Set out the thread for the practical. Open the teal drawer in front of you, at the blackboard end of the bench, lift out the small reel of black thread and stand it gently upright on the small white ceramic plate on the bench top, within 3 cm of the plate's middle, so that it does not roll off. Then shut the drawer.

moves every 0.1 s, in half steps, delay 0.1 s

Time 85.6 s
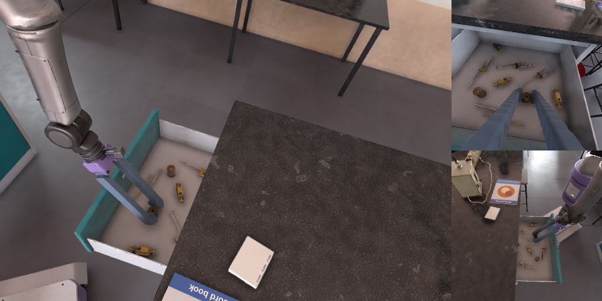C553 R467749362547587488475500403031e413549370

R500476500
R500454498
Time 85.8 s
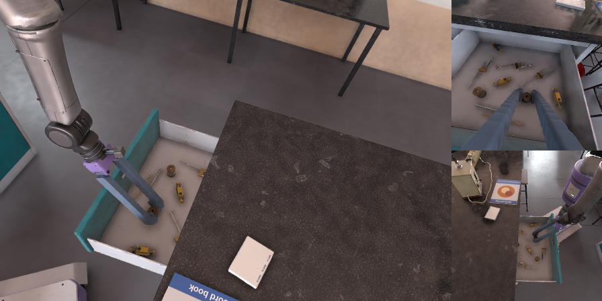C553 R467749362547587488475500403031e413549370

R501432492500502502500
R509420485
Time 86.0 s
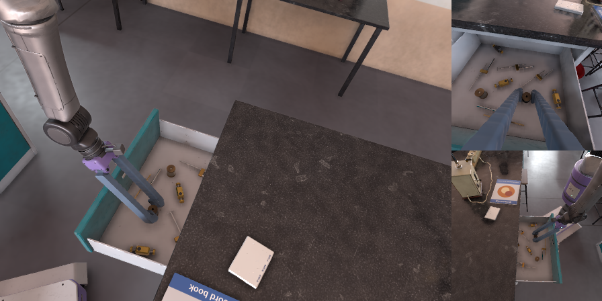C553 R467745362547587488476500403031e411545368

R515412479498504500500
R518406475
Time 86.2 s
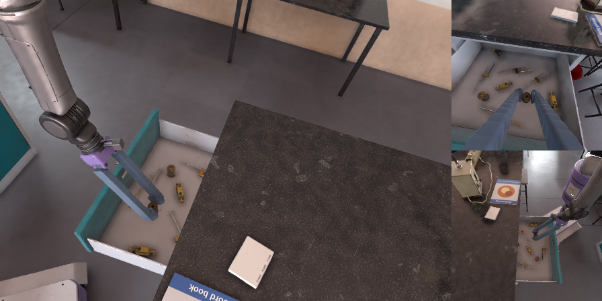C553 R468737361546588488475500403031e409537363

R520404471498504500500
R524402466
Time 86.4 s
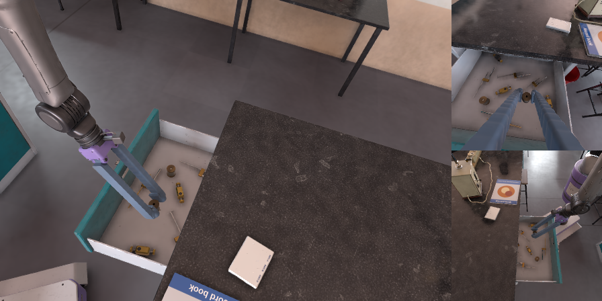C553 R470727358547588487474500403031e406528356

R528402464500504500500
R530404462500504498500
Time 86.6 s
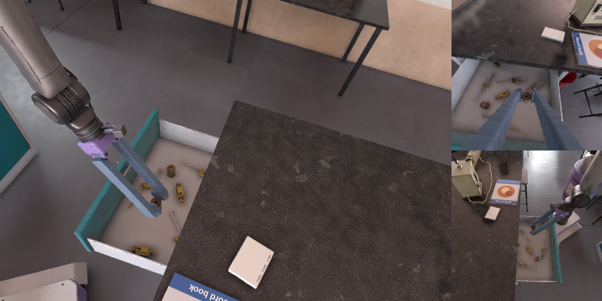C553 R473716355546588487473500404031e403519348

R536406460500504498500
R542412459500504498500
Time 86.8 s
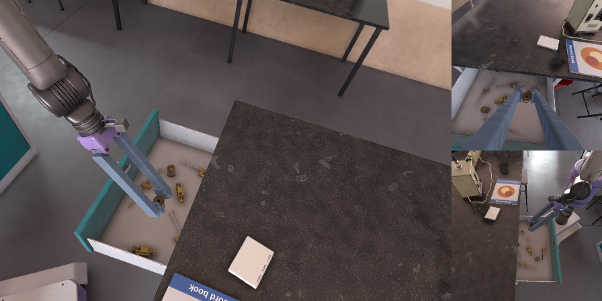C553 R476706351546588487472501404031e399512340

R549420455498504498500
R559428454498504498500
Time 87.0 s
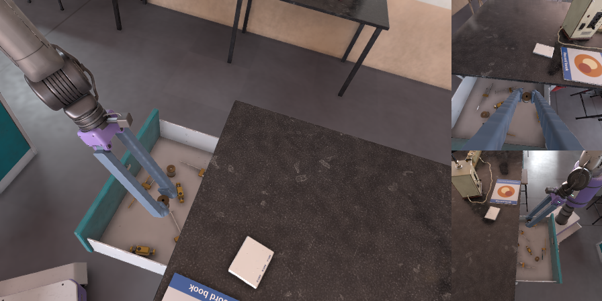C553 R481696346546588487471502404031e396505331

R567440452498504498500
R575454449498504498500
